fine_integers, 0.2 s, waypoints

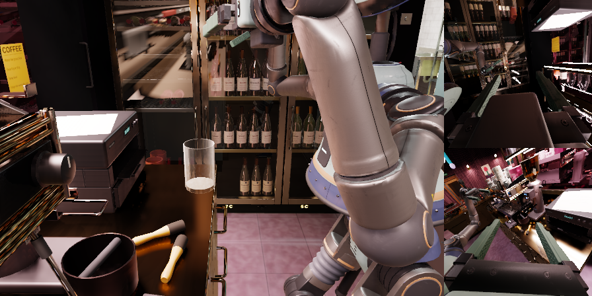R 337 -179 1330, 54 80 -25, 68 -60 -42, 80. L 388 243 1351, 28 -94 -20, 96 28 4, 80. Camera 419 807 1361, -1 -94 -35, -100 2 -1
33664,-17938,133020,-19336,-5147,-11687,8000,38783,24262,135068,11447,14706,-8766,8000

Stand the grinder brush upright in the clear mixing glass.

33664,-17938,133020,-19336,-5147,-11687,8000,38783,24262,135068,11447,14706,-8766,8000
